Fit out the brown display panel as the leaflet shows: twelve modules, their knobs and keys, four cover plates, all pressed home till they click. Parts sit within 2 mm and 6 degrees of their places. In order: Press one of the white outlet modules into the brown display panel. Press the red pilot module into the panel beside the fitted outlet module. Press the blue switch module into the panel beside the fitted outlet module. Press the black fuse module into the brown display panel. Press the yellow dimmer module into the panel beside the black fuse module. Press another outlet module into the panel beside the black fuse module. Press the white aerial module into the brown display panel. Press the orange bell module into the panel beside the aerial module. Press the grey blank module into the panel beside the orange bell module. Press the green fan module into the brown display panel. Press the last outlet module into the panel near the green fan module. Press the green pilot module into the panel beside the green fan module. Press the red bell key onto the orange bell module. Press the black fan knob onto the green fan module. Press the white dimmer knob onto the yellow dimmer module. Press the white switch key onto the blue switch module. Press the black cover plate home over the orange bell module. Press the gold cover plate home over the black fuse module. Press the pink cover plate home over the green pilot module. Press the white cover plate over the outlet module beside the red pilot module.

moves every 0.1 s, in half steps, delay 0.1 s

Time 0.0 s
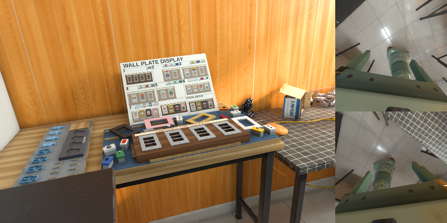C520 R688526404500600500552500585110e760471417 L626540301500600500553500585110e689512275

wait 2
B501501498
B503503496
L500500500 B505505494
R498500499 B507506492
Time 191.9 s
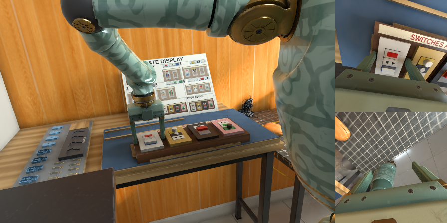C520 R670576457500600500599500488110e717515402 L474588429500600501597500524081e460488373

L501460498
L509430496
L532406486
L548402478
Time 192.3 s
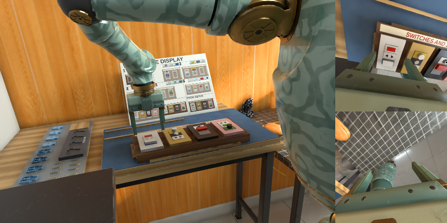C520 R670576457500600500599500488110e717515402 L476577428500600501597500524081e461484369

L552422475
L543450479e506486478
L522478490e502500489
L507494497498500499500
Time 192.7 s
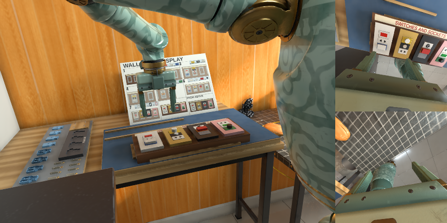C520 R670576457500600500599500488110e717515402 L486562423500600501597500524081e462476362

hold
hold
hold
hold
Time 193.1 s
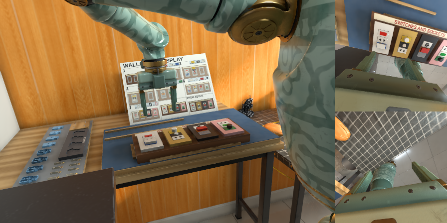C520 R670576457500600500599500488110e717515402 L486562423500600500597500524081e462476362

hold
L500500500
hold
hold
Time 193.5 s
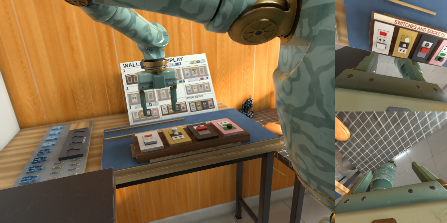C520 R670576457500600500599500488110e717515402 L486562423500600500597500524081e462477362

hold
hold
hold
hold
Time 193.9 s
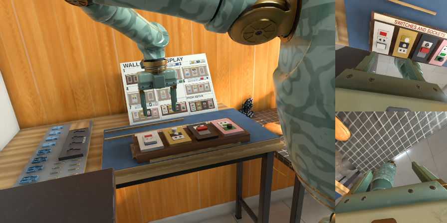C520 R670576457500600500599500488110e717515402 L486562423500600500597500524081e462477362

done
